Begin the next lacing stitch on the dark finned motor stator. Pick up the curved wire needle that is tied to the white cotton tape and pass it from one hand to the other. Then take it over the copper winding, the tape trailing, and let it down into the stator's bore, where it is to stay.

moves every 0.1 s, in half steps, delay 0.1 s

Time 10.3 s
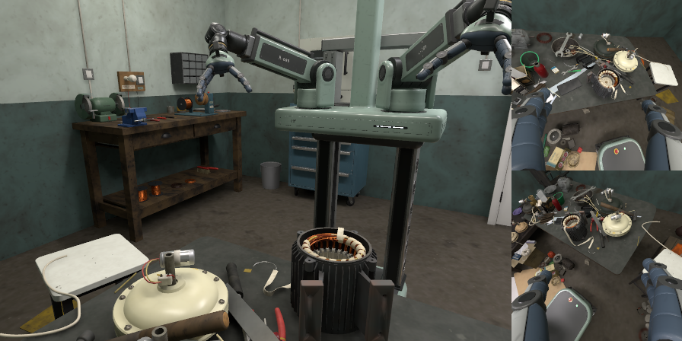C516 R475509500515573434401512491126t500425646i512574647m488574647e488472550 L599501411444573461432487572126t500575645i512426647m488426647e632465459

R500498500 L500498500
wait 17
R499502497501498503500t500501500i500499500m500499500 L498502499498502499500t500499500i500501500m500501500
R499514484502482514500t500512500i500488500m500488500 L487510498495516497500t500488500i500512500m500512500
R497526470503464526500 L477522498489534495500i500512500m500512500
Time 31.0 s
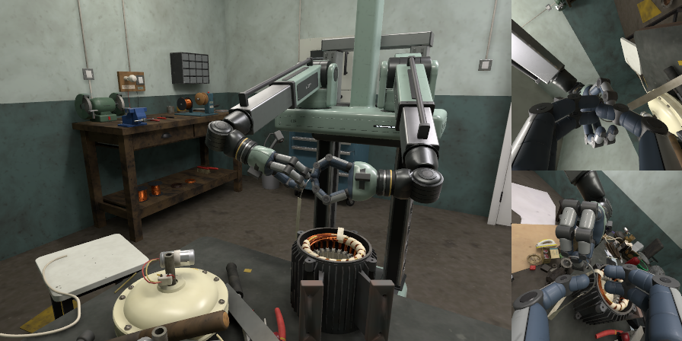C516 R527559424584540463494440420018t500482629i512517631m488517631e489528468 L531558433405502532485585449000t500507629i512495630m488496630e596546436

R467482518 L501496498503496499500
R448474535 L502496487512486494500
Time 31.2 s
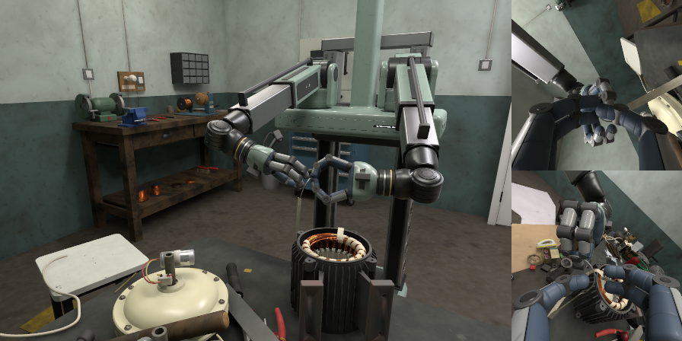C516 R526558425584540463494440420018t500482629i512517631m488517631e488528468 L531558433405502532485585449000t500507629i512495630m488496630e596546436

R434470551 L503494475520472490500
R433472566 L504492464528462487500
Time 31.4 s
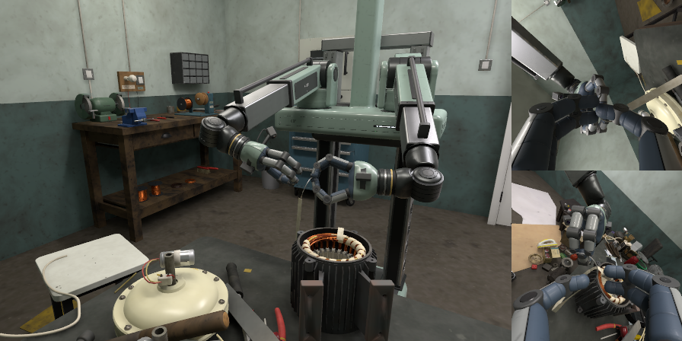C516 R522556428584540463494440420018t500482629i512517631m488517631e485526470 L531557432404502528488587451000t500507629i512495630m488496630e597545436

R439476573 L502490459532456484500
R451482570 L503490455535454483500
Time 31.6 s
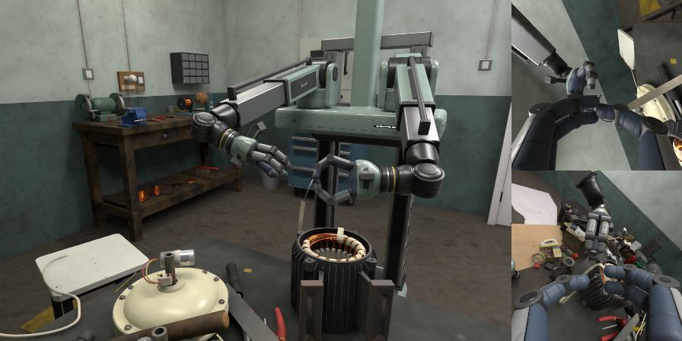C516 R516554433584540463494440420018t500482629i512517631m488517631e480524474 L532557429402504517497591458000t500507629i512495630m488496630e598544439

R462486562 L502490454535454481500
R477492540 L502492454535454481500
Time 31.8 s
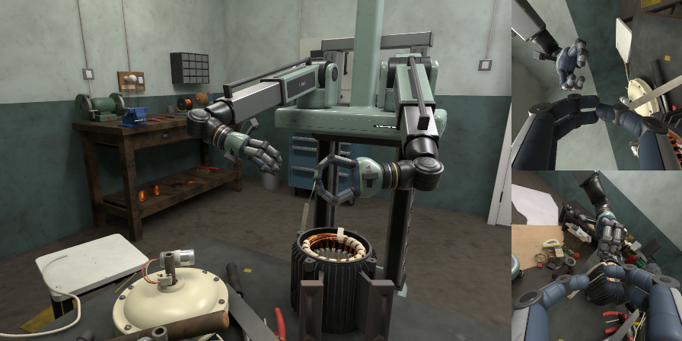C516 R513553438584540463493440420018t500482629i512517631m488517631e476523480 L532557426401507508504594465000t500507629i512495630m488496630e599541443

R490494522 L502492454535454483500
L503494455535452483500
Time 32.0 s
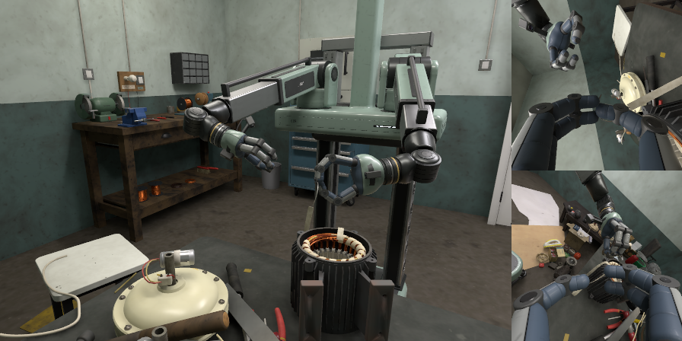C516 R510552442584540463494440420018t500482629i512517631m488517631e475522484 L532556420401514493515597479000t500507629i512495630m488496630e599538446

L503494455535452483500
L502494454535452481500
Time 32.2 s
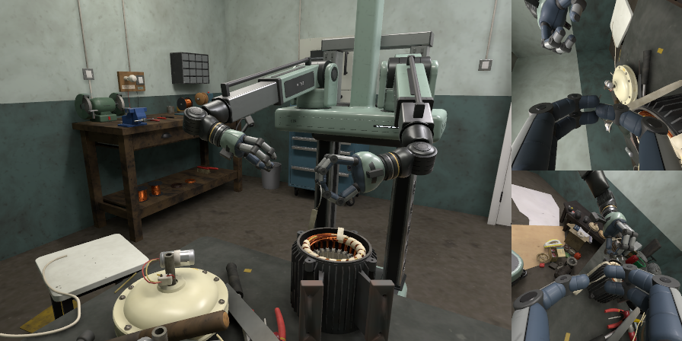C516 R510552443584540463494440420018t500482629i512517631m488517631e474522484 L532556416404520481522597491000t500507629i512495630m488496630e599535449

L500496453535454481500
L500498453535454481500
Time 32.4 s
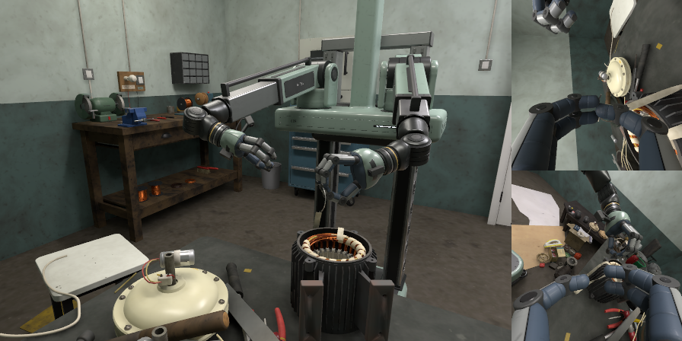C516 R510552443584540463494440420018t500482629i512517631m488517631e474522484 L532556412408528471527596505000t500507629i512495630m488496630e597531451

L500500453535454483500
L500500453535452483500
